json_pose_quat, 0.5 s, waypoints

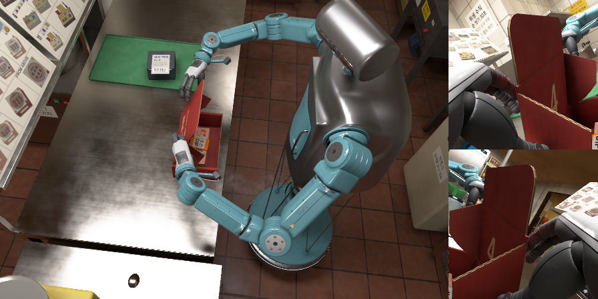R 516 -125 1039, 6 63 -77, 45 67 59, 56, tips 15 11 125, 21 82 126, 4 82 125. L 511 103 1037, 8 -63 -78, -48 66 -58, 56, tips 15 -11 125, 21 -82 125, 4 -82 125. Base. Camera 363 790 2115, 1 -54 -84, -100 -9 4
{"right": {"position": [0.516, -0.125, 1.039], "rotation": [0.051, -0.228, -0.913, -0.334], "gripper": 0.056, "thumb": [0.015, 0.011, 0.125], "index": [0.021, 0.082, 0.126], "middle": [0.004, 0.082, 0.125]}, "left": {"position": [0.511, 0.103, 1.037], "rotation": [0.047, 0.246, -0.909, 0.332], "gripper": 0.056, "thumb": [0.015, -0.011, 0.125], "index": [0.021, -0.082, 0.125], "middle": [0.004, -0.082, 0.125]}, "base": [0.000, 0.000, 0.000]}

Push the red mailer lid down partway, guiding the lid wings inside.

{"right": {"position": [0.495, -0.112, 1.030], "rotation": [0.006, -0.240, -0.918, -0.316], "thumb": [0.015, 0.012, 0.124]}, "left": {"position": [0.491, 0.090, 1.028], "rotation": [0.002, 0.261, -0.913, 0.315], "gripper": 0.055, "thumb": [0.015, -0.012, 0.124], "middle": [0.005, -0.082, 0.125]}}
